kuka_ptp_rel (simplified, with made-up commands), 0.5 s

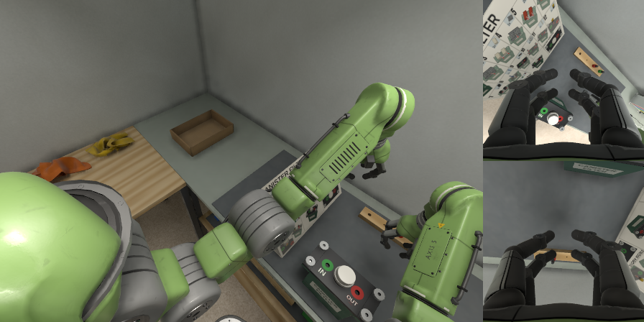R joints 8 -9 69 55 122 144 37, 527 -263 1001, 7 -2 -100, 22 97 -1, 25, tips 18 -21 146, 18 20 146, -18 20 146, -18 -21 146. L joints -28 22 70 34 130 134 -94, 598 -80 1172, 30 -16 -94, 27 -93 24, 18, tips 19 17 147, 18 -17 147, -18 -17 147, -18 17 146. Torso joints 787. Base. Camera 105 34 1633, 60 31 -74, 46 -89 0

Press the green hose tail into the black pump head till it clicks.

R: PTP_REL {A1 7.09, A2 25.30, A3 -26.11, A4 -7.41, A5 16.49, A6 -25.00, A7 12.50}
R: GRIP(24.1)
R: SET_thumb({thumb_x 0.0, thumb_y -7.4, thumb_z 3.6})
R: SET_index({index_x 0.0, index_y 12.0, index_z 4.8})
R: SET_middle({middle_x 0.0, middle_y 12.1, middle_z 4.8})
R: SET_ring({ring_x 0.0, ring_y -12.1, ring_z 4.8})
L: GRIP(18.3)
